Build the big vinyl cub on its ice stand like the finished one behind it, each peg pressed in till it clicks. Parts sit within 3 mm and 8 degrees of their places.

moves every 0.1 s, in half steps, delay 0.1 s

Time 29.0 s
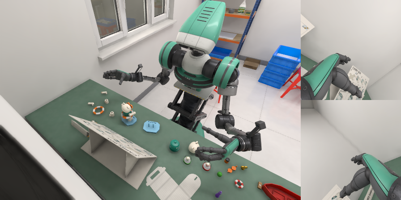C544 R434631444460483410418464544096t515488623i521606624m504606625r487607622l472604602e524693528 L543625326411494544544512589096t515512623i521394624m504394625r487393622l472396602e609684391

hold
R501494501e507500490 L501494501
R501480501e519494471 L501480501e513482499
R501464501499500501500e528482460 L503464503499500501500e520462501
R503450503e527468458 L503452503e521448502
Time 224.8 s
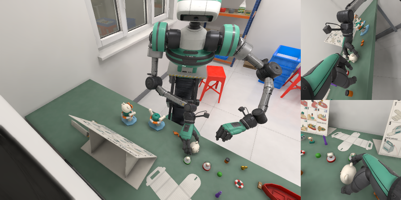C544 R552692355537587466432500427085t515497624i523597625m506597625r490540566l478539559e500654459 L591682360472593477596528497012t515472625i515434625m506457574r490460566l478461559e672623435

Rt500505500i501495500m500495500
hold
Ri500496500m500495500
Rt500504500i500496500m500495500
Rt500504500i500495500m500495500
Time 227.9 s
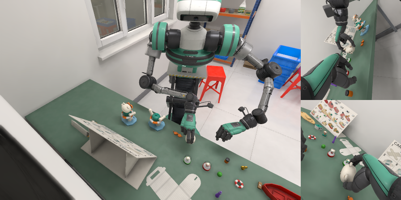C544 R547679363498597475472475407056t515511624i525582625m507582625r490543556l478541551e490649454 L591682360472593477596528497012t515472625i515434625m506457574r490460566l478461559e672623435

R486496533499456556500e461480492
R486496533499454556500e459478495
R485498535499456556500e459478495
R486496533499456556500
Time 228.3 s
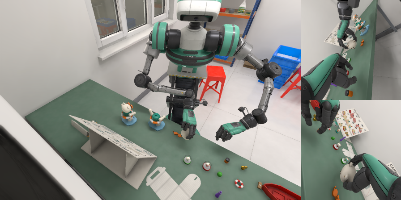C544 R543678369469590469513471405056t515511624i525582625m507582625r490543556l478541551e482645453 L591682360472593477596528497012t515472625i515434625m506457574r490460566l478461559e672623435

R485498535497456557500
R485498535497456557500
R483500536497456557500
R482502534496458555500
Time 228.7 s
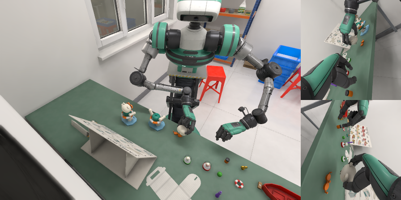C544 R539677376448572454550482415056t515511624i525582625m507582625r490543556l478541551e474640452 L591682360472593477596528497012t515472625i515434625m506457574r490460566l478461559e672623435

R482508532497460551500e463472502
R486520525496468540500e474480503
R490532517497480526500e486490504
R494534510499490513500e497502505
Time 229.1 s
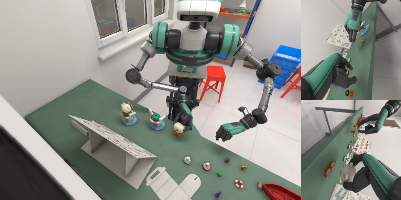C544 R536679381441552438573501431056t515511624i525582625m507582625r490543556l478541551e467635453 L591682360472593476596528497012t515472625i515434625m506457574r490460566l478461559e672623435

R499526502t504541489
R500514500
R502506499
R500502500
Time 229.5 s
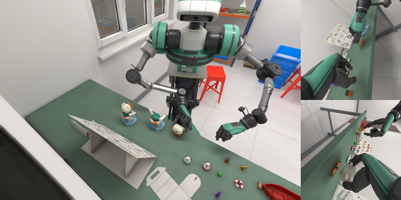C544 R535683381441550436574503433056t516511625i525582625m507582625r490543556l478541551e467636454 L591682360472593477596528497012t515472625i515434625m506457574r490460566l478461559e672623435

hold
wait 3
R497506497
R495510491500498500500
R495510491
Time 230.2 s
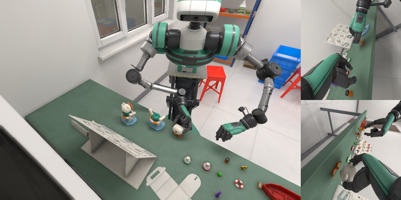C544 R535684381441550437574503433056t516511625i525582625m507582625r490543556l478541551e467636454 L591682360472593477596528497012t515472625i515434625m506457574r490460566l478461559e672623435

R496504495500498500500
hold
hold
hold
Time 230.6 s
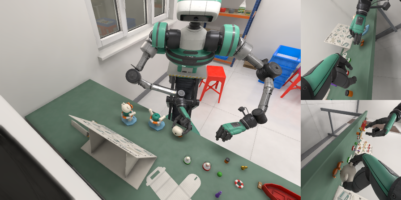C544 R535685380442550436575503434056t516511625i525582625m507582625r490543556l478541551e467636454 L591682360472593477596528497012t515472625i515434625m506457574r490460566l478461559e672623435

R500502500
R500506500500498500500
R500508500
R498510501
R500512500
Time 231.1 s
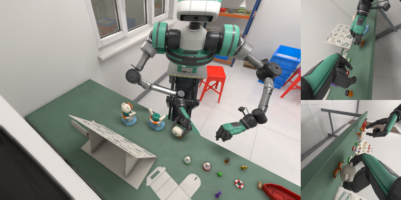C544 R534687380442550435576503435056t516511625i525582625m507582625r490543556l478541551e467636454 L591682360472593477596528497012t515472625i515434625m506457574r490460566l478461559e672623435

R500512500
R500508500
R500504500
hold
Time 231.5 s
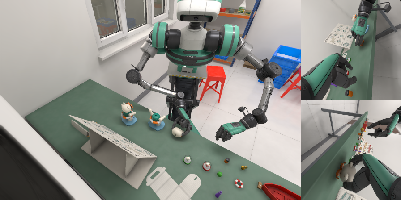C544 R534689380443550435576503435056t516511625i525582625m507582625r490543556l478541551e467637454 L591682360472593477596528497012t515472625i515434625m506457574r490460566l478461559e672623435

hold
R500506500t505547485i497474495m499476493
R500510500t505552482i497472494m499473492
R501514502t506553480i497471493
R500518500
R498522501t508554480
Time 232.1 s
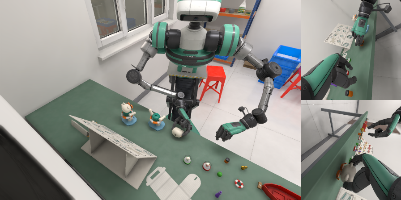C544 R535689380442550435576502435055t513511625i524581625m506581625r490543556l478541551e468637455 L591682360472593476596528497012t515472625i515434625m506457574r490460566l478461559e672623435

R499522502
R497520503t509554480i497473494m500473491
hold
hold
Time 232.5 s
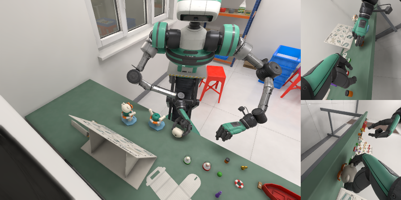C544 R535690380443549434576501435055t510510624i523580625m505581625r490543556l478541551e468638455 L591682361472593476596528497012t515472625i515434625m506457574r490460566l478461559e672623435

hold
R496506501t510553482i499475494m501474492
R496490501t510550484i499476495m501476493
R494458500504500501500t509548486i499477496m501477494e485478492
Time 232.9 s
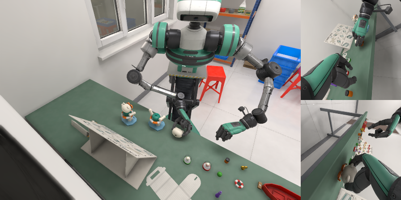C544 R535690380443550434576501435055t509510624i523580625m504581625r490543556l478541551e468638455 L591682361472593476596528497012t515472625i515434625m506457574r490460566l478461559e672623435

R496424499504500499500t506546487i498478496m501478494e478468487
R492394500509500495500t505545487m501479494e470458488
R486382504514500490500t504544488i497478496e462452492
R481370505519502485500i497479496e459442493
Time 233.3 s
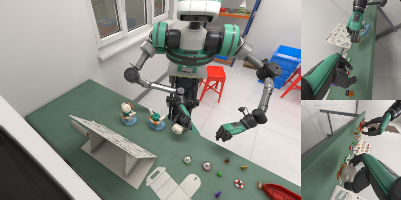C544 R534678380444553436576503435056t512510624i524580625m506581625r490543556l478541551e464633453 L591682360472593477596528497012t515472625i515434625m506457574r490460566l478461559e672623435

R475370507522502482500e458438497
R468388511529502478500e456438506
R461416515536502472500t504543489i498479496m500479495
R451448519544504465500
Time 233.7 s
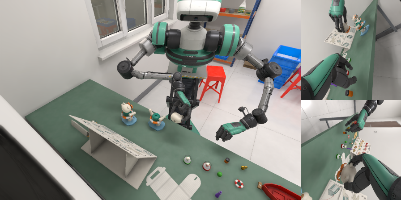C544 R530654382451568446576503435056t512510624i524580625m506581625r490543556l478541551e455621453 L591682360472593476596528497012t515472625i515434625m506457574r490460566l478461559e672623435

R444474522551504459500t504542489
R438490523554504456500
R438494523556504454500
R438496523556504454500
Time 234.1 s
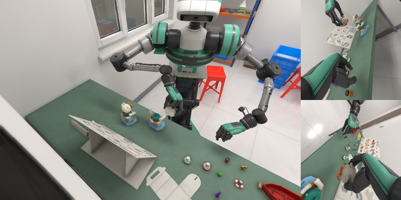C544 R520648387472592473576505435056t510510624i525580625m506582625r490543556l478541551e445612462 L591682360471593477596529497012t515472625i515434625m506457574r490460566l478461559e672623435

R437498521556504454500
R437504521554504454500
R437512521554504454500
R442530522552504457500
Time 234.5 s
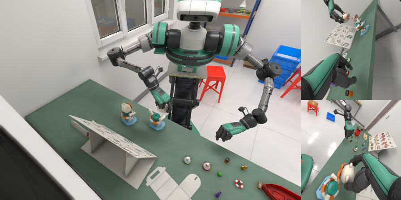C544 R509648394502600510577504436056t510510624i525580625m506582625r490543556l478541551e441608471 L591682360472593477596529497012t515472625i515434625m506457574r490460566l478461559e672623435

R450548522548504462500
R465562518534502472500
R480564512519500485500
R491548506509500494500
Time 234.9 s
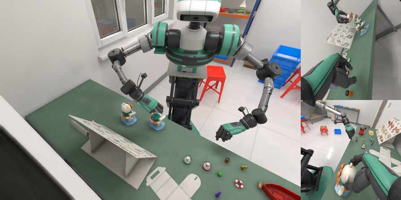C544 R500656399528588539576504436056t510510624i525580625m506582625r490543556l478541551e441612473 L591682360472593477596528497012t515472625i515434625m506457574r490460566l478461559e672623435

R499530502
R500514500t507542489m499479494
hold
R500502500
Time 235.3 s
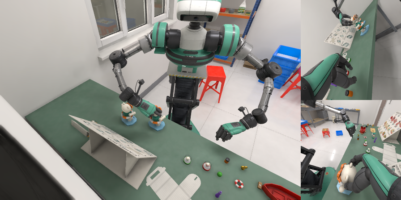C544 R499663400531585542577504436056t510510624i525580625m506582625r490543556l478541551e442615473 L591682360472593477596528497012t515472625i515434625m506457574r490460566l478461559e672623435

hold
hold
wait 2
R502500501498502501500
R507500502496504501500
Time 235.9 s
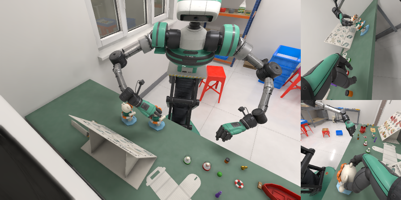C544 R499663400530585542577504436056t511510624i524580625m505581625r490543556l478541551e442615473 L591682360472593477596528497012t515472625i515434625m506457574r490460566l478461559e672623435

R509500504494506502500
R507500504496506499500
R505506503t504542489
R502510501
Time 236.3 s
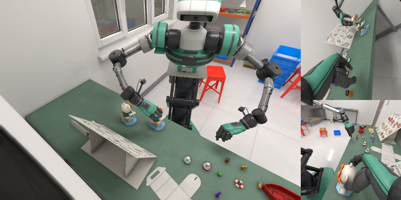C544 R501664400531587539574503433056t511510624i524580625m505581625r490543556l478541551e441614475 L591682360472593477596528497012t515472625i515434625m506457574r490460566l478461559e672623435

R500512500
R500510500
hold
R500500500
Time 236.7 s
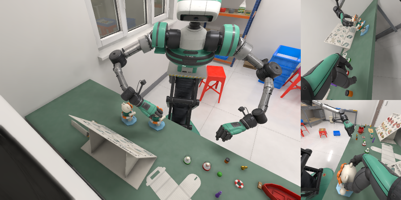C544 R501665400532587538574502433056t511510624i524580625m506581625r490543556l478541551e442615475 L591682360472593476596528497012t515472625i515434625m506457574r490460566l478461559e672623435

hold
R500500500
hold
hold
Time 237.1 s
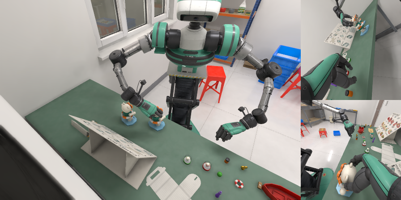C544 R501665400532587538574502433056t511510624i524580625m506581625r490543556l478541551e442615475 L591682360472593477596528497012t515472625i515434625m506457574r490460566l478461559e672623435

hold
R500504500
R500510500t506551483i497474494m500474492
R500514500t506553481i497473494m500473491
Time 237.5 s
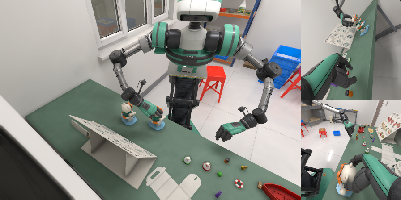C544 R501665400532587538574502433056t511510624i525580625m506581625r490543556l478541551e442615475 L591682360472593476596528497012t515472625i515434625m506457574r490460566l478461559e672623435

R501518502t506554481
R501520502
R501522502
hold
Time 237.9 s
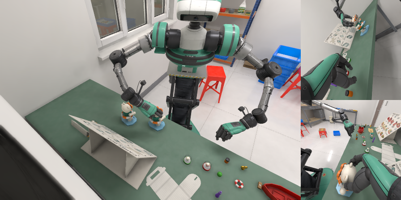C544 R501666400532587538574502433055t512510624i525580625m506581625r490543556l478541551e442615475 L591682361472593476596528497012t515472625i515434625m506457574r490460566l478461559e672623435

R501520502t508555480m499474492
R501520502501500502500
hold
hold
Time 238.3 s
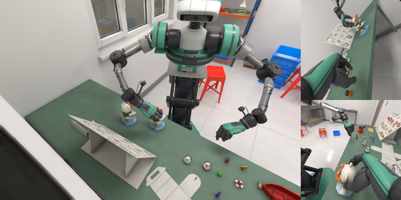C544 R501667400532587538574502433055t514510624i525580625m506580625r490543556l478541551e442616475 L591682361472593476596528497012t515472625i515434625m506457574r490460566l478461559e672623435

R501506504t502530495i498486498m500487497
R501500504t499500500i500499500m500499500
R501500502t500499500i500501500m500501500
R501500502t500499500i500502500m500501500
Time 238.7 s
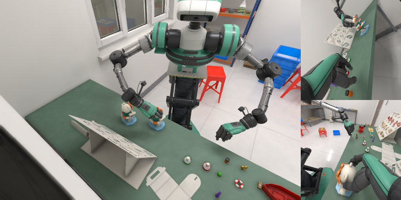C544 R501667400532587538574503433057t515509624i525581625m506581625r490543556l478541551e442616475 L591682360472593476596528497012t515472625i515434625m506457574r490460566l478461559e672623435

Rt500499500i500502500m500502500
Rt500499500i500503500m500502500
Rt500493499i499507500m500509500r500499504l500500502
R500498500t500491499i499509500m500511500l500499503
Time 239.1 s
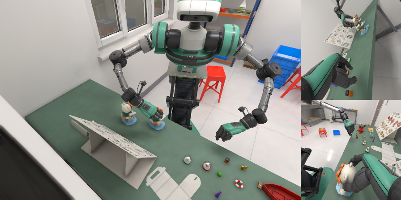C544 R501667400532587538574503433062t515507624i525584625m506584625r490543556l478541551e442615475 L591682360472593476596528497012t515472625i515434625m506457574r490460566l478461559e672623435

R497492497i499506500m500508500r500498507l501498506
R494482493i499502500m500502500
R486468485t501500500m500498500r500501503l500500503
R475456478t501504501r500500502l500500502
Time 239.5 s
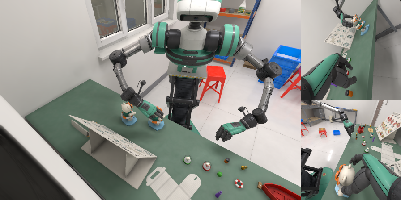C544 R500665399532587538574503433079t515498623i524591625m507593625r490541563l479539557e442615475 L591682360472593476596528497012t515472625i515434625m506457574r490460566l478461559e672623435

R453452473t500504501r500500502l500500502
R432454471
R415460469
R409464471t500501500r500499501
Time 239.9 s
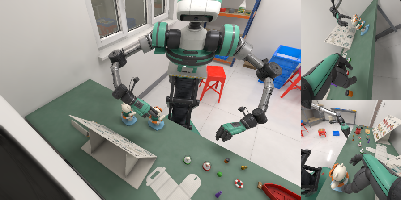C544 R490655394532587538574502433074t515502624i524591625m507591625r490541565l478539559e442613473 L591682360472593476596528497012t515472625i515434625m506457574r490460566l478461559e672623435

R425474477
R452482484
R477492492
hold
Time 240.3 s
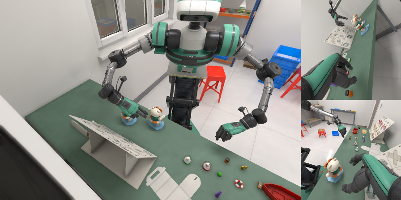C544 R477651390532587538574502433073t515503624i524591625m507591625r490540566l478539559e442611469 L591682360472593477596528497012t515472625i515434625m506457574r490460566l478461559e672623435

R500500500
hold
hold
hold
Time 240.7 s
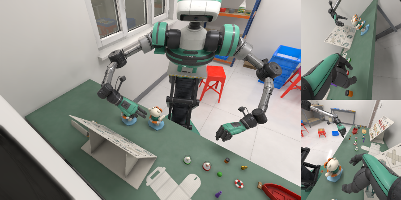C544 R476651389532587538574502433073t515503624i524591625m507591625r490540566l478539559e443611468 L591682360472593477596528497012t515472625i515434625m506457574r490460566l478461559e672623435

hold
hold
hold
hold
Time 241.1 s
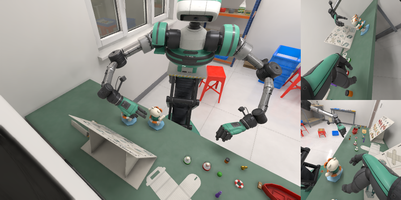C544 R476651389532587538574502433073t515503624i524591625m507591625r490540566l478539559e443611468 L591682360472593477596528497012t515472625i515434625m506457574r490460566l478461559e672623435

done
